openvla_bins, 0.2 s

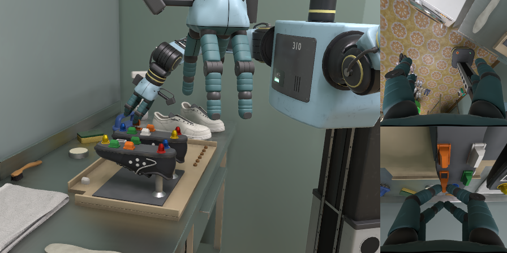R -180 -34 1210, -52 78 35, -24 26 -93, 6, tips 19 -10 131, 19 12 131, -19 7 129, -19 -6 129. L 30 -40 495, -3 96 28, -23 -28 93, 112, tips 19 66 131, 19 -66 131, -19 -66 131, -19 66 131. Base. Camera 1413, 3 -96 -28

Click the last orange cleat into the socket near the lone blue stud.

128 128 128 128 128 128 0 128 130 127 128 126 127 128 126 127 128 130 127 128 128 128 128 128 128 255 128 128 128 128 128 128 128 128 128 128 128 128 128 128 128
